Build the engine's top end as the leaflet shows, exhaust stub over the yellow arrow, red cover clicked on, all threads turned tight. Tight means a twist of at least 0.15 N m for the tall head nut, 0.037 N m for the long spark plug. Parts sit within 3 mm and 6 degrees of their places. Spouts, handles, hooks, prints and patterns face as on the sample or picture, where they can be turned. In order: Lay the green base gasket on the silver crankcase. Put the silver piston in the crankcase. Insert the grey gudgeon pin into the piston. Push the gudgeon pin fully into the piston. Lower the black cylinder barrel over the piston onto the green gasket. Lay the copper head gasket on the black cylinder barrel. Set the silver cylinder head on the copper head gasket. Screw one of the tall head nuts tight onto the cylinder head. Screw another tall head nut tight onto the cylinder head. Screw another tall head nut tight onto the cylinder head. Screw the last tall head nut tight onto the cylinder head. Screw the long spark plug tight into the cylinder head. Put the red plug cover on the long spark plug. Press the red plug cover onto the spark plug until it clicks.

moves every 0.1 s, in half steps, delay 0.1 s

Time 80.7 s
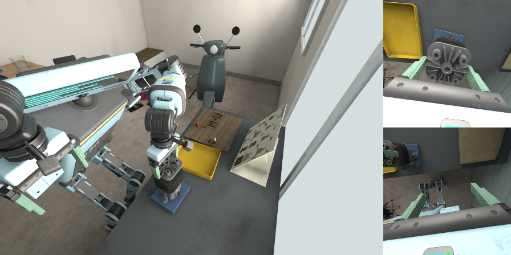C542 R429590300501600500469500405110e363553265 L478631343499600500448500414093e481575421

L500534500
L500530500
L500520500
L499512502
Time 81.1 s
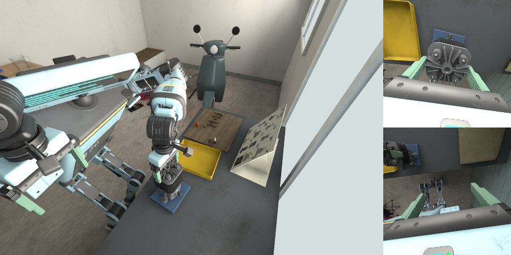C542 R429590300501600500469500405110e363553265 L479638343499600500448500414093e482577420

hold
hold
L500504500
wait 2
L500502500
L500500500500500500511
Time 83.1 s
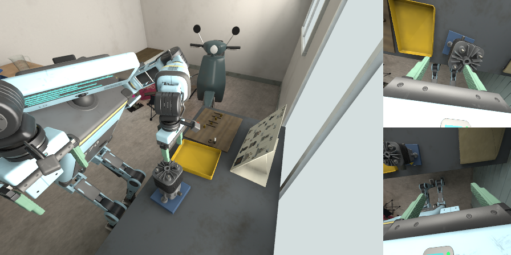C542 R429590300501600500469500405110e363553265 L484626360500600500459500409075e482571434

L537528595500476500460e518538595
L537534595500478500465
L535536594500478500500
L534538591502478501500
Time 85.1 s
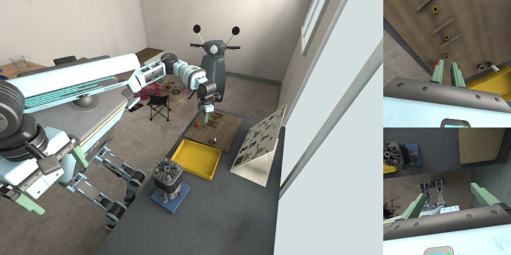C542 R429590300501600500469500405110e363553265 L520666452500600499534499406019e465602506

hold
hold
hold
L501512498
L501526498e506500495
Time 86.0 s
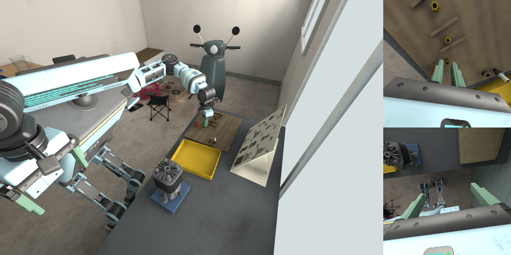C542 R429590300501600500469500405110e363553265 L520676452500600500535499406019e467604505

L500512500
L500504500
hold
L500500500500500500481
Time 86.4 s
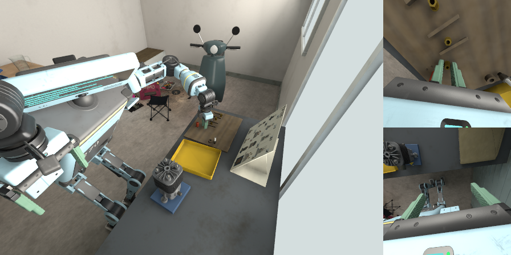C542 R429590300501600500469500405110e363553265 L520679452501600499535499406019e467605505

hold
hold
hold
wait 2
L500488500
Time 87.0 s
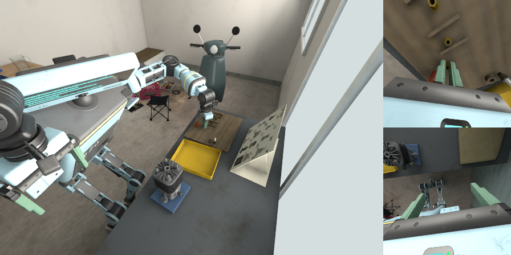C542 R429590300501600500469500405110e363553265 L520679452501600499535499406010e467605505

L499472497
L496450488
L490434476
L482430452
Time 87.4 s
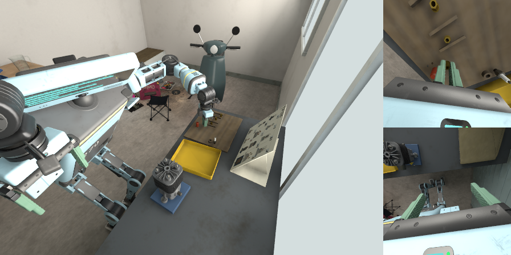C542 R429590300501600500469500405110e363553265 L519671450501600499535499406010e466602505

L472438428501500503500e521464473
L469446414
L467450410
L466456409
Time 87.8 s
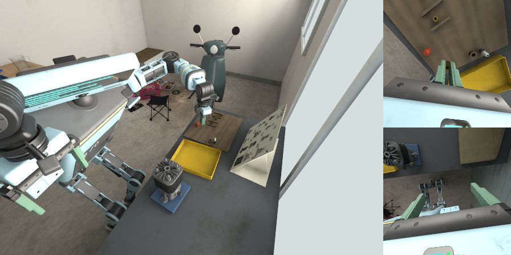C542 R429590300500600500469500405110e363553265 L514659437500600500535500406010e470597500

L466456409
L466456409e531462441
L466456409e528460437
L466456409e527464432
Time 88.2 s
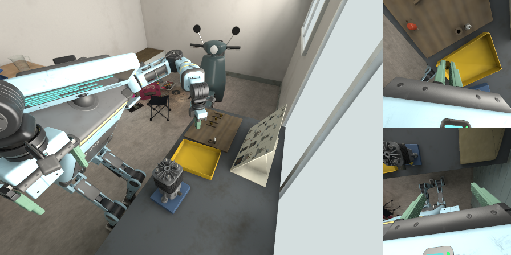C542 R429590300501600500469500405110e363553265 L507650418500600500535500406010e477590489

L466456409e524466429
L466458409e519464426
L466458409e515464421
L466456409
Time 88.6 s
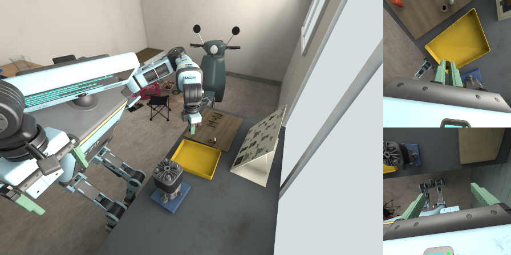C542 R429590300500600500469500405110e363553265 L498639395500600500535500406010e483580469

L466456409
L466458409
L464458408e497468413
L461462408e490468411
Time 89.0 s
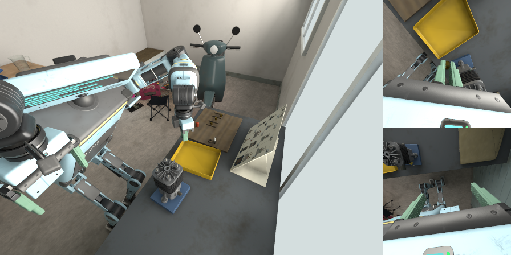C542 R429590300501600500469500405110e363553265 L492631378500600500535500406010e484576455

L457468407e486474411
L451478408
L447484411
L447492418
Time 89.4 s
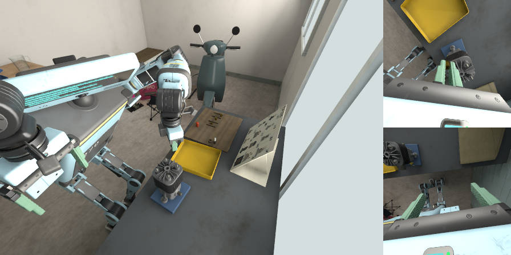C542 R429590300500600500469500405110e363553265 L482624358500600500535500406010e482570435

L451498430
L463502451e481492450
L477502470e486492471
L490500486e495498487
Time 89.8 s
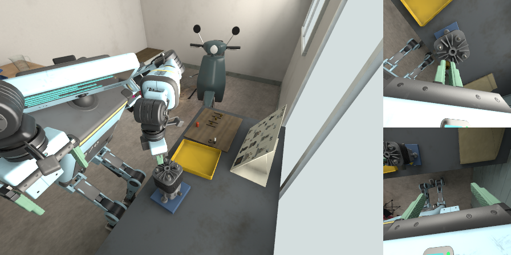C542 R429590300501600500469500405110e363553265 L472623343500600500535500406010e477569420

hold
hold
hold
L496510499
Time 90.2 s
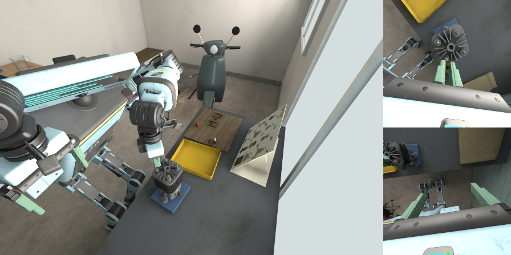C542 R429590300501600500469500405110e363552265 L471624341500600500535500406010e477569419

L493520500
L494524498
L497522498
L498518499
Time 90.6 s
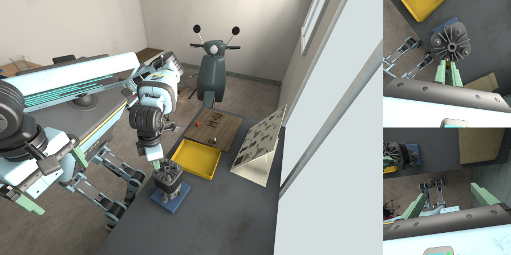C542 R429590300501600500469500405110e363553265 L470627341500600500535500406010e477570418

L500514500
L500512500
L500512500
L500508500
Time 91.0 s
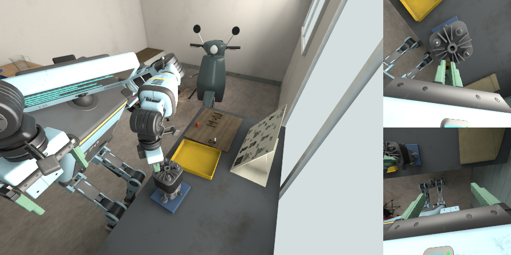C542 R429590300501600500469500405110e363553265 L469631341500600500535500406010e478572418

hold
hold
L500500500501504498500
L500500500501514498500
L500500500500546500500
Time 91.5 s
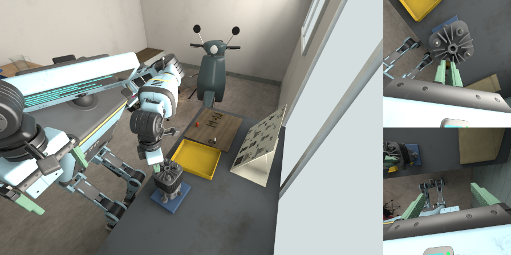C542 R429590300501600500469500405110e363552265 L469631341500600500534500406010e478572418

L500500500500578500500e507514500
L500500500500598500500
L500500500500604500500
L500500500500606500500e512526501
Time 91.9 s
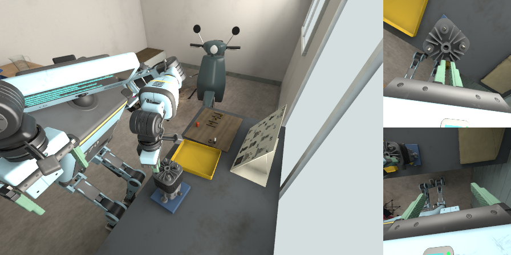C542 R429590300501600500469500405110e363553265 L469631341500600500484500401010e480575418

L500500500500606500500
L502500501500606500500e507518500
L502500501500606500500
L502500501500606500500
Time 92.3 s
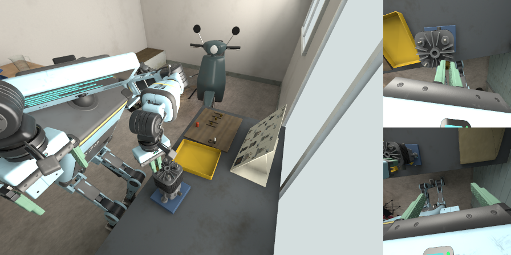C542 R429590300501600500469500405110e363553265 L469631341500600500414500450010e482582417

L502500501500606500500e507520497
L502500501500606500500
L502500501499606502500
L502500501499606502500e506518499
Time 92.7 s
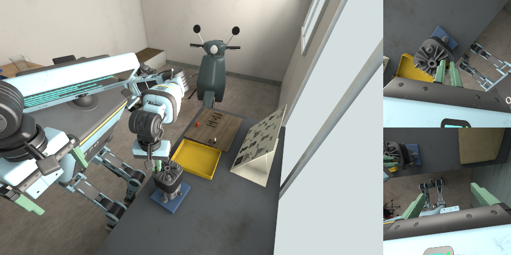C542 R429590300501600500469500405110e363553265 L469631341501600500401501516010e484585417

L502500501500608500500
L502500501500608500500e504516498
L502500501500606500500
L502500501500606500500e503510499
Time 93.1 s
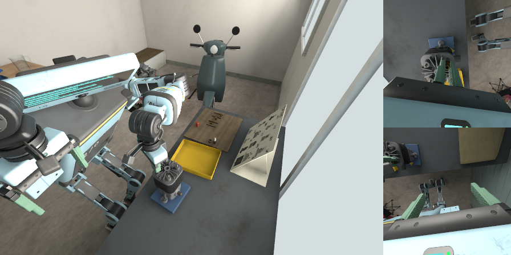C542 R429590300501600500469500405110e363553265 L469631341501600500442501582010e485589416

L502500501500606500500
L503500499500606500500
L503500499500606500500
L503500499500606500500e500502500
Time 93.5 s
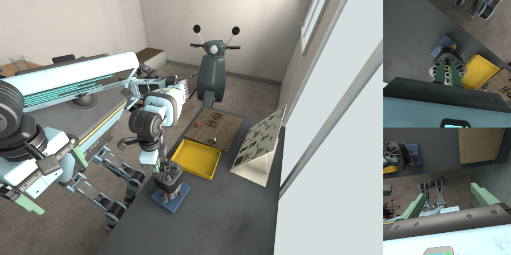C542 R429590300501600500469500405110e363552265 L469631341501600500517500599010e485592415

L503500499500606500500e498484503
L503500499500606500500
L503500499500600500500e500500500
L503500499500564500500
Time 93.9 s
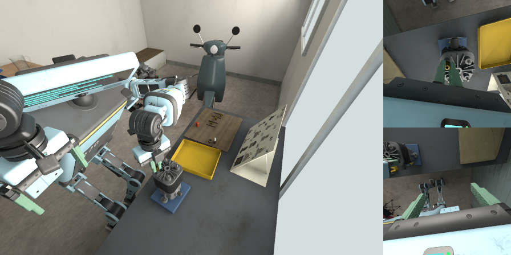C542 R429589300501600500469500405110e363552265 L469631341500600499582500558010e485592416

hold
hold
L503500499500500500500
hold
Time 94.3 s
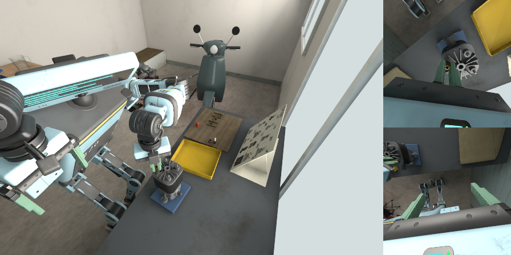C542 R429590300501600500469500405110e363552265 L469631341500600499595500532010e485593416

hold
L500500500500500500500
hold
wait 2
L500500500500500500510
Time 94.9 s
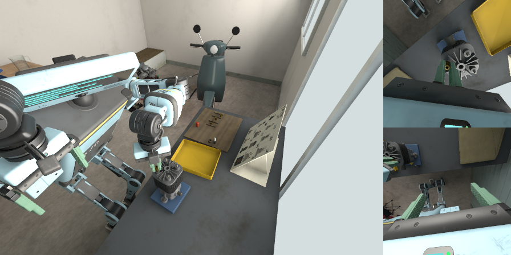C542 R429590300501600500469500405110e363552265 L469631341500600499595500531010e485593416

L502500501500498500508
L503500499500496500500
L501500498500462500500
L498500499500420500500
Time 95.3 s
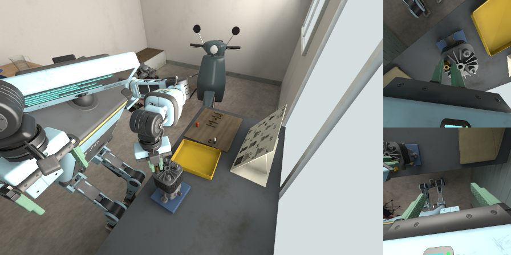C542 R429590300501600500469500405110e363552265 L470631341500600499594500535018e485592416

L497500501500398500500e498486503
L500500500500394500500
L502498501500392500500e496480502
L500500500500390500500
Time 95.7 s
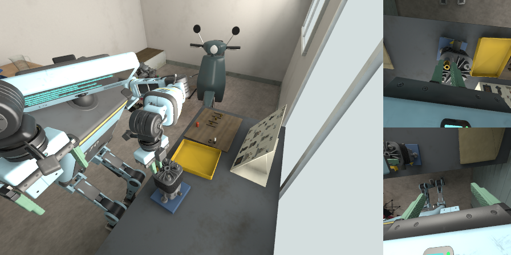C542 R429590300501600500469500405110e363552265 L470631341501600499545500589018e485590416

L500500500500392500500e495478504
L500500500500392500500
L500498500500390500500
L500500500499392502500e495480504
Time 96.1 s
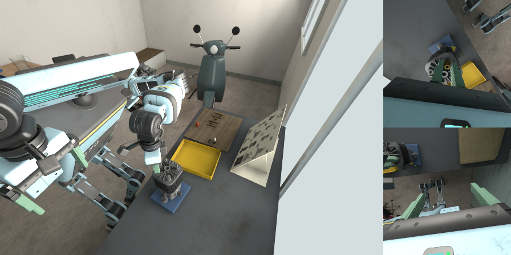C542 R429590300501600500469500405110e363552265 L470631341501600500466500594018e484586417

L500500500499392502500
L500500500500390500500
L500500500502392501500e492478502
L500500500500392500500
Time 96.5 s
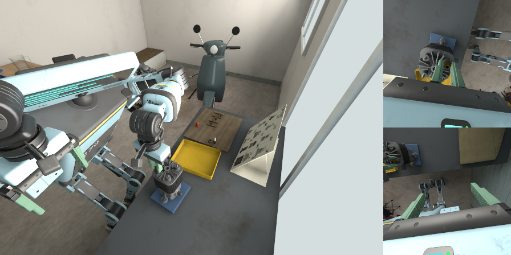C542 R429590300501600500469500405110e363552265 L469631341500600500409500541018e483582417

L500500500500392500500
L500500500500392500500e491476503
L500500500500392500500
L500498500500390500500e487472501
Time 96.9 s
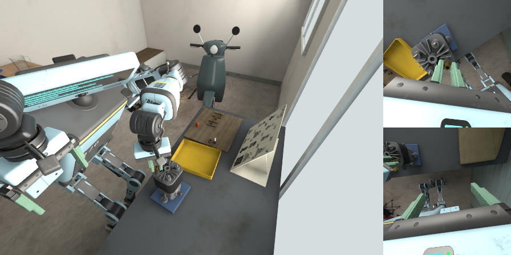C542 R429590300501600500469500405110e363552265 L470631341500600500407500463018e481577418

L500500500500390500500
L500500500500392500500e484472501
L500500500500392500500
L500500500500392500500e481470499
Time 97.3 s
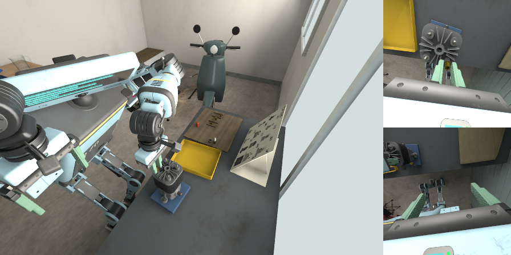C542 R429590300500600500469500405110e363552265 L470632341501600500463500407018e478572418

L500500500500392500500
L500500500500392500500e478468497
L500500500500390500500
L500498500500394500500
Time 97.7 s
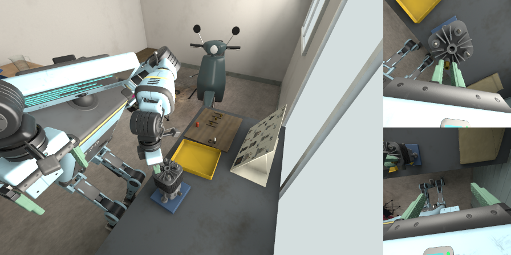C542 R429590300501600500469500405110e363552265 L470632341500600500541500409018e474565417

L500500500500428500500
L500500500500470500500
hold
L500500500500500500482
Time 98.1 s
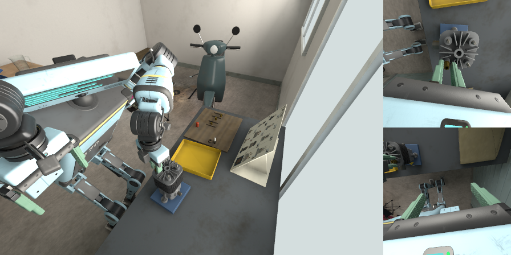C542 R429590300501600500469500405110e363552265 L470632341500600500575500434018e471562417

hold
hold
hold
L500500500498504499500
L500500500500538500500e522528503
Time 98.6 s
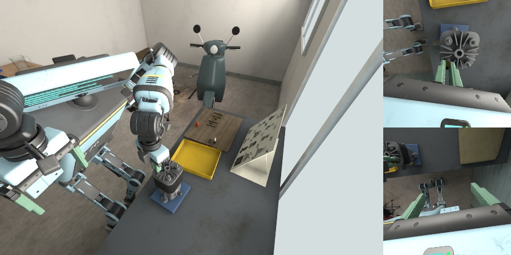C542 R429590300501600500469500405110e363552265 L469632341500600500575500434010e471562417

L500500500500580500500e542556507
L500500500500604500500
L500500500500612500500
L500500500499612502500e519532501
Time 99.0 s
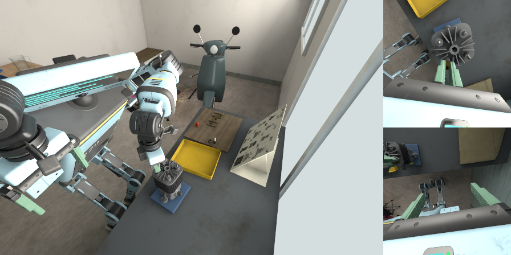C542 R429590300501600500469500405110e363552265 L470632341501600500536500407010e477570418

L500500500499610502500
L500500500500610500500
L500500500500612500500e510522500
L500500500500612500500
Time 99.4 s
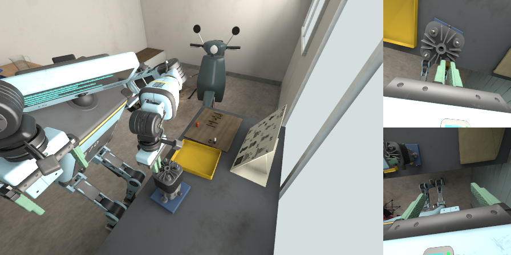C542 R429590300501600500469500405110e363552265 L470632341501600500456500410010e481577418

L500500500500610500500
L502500501500608500500e508522498
L502500501502606501500e504512501
L502500501502608501500e503508499
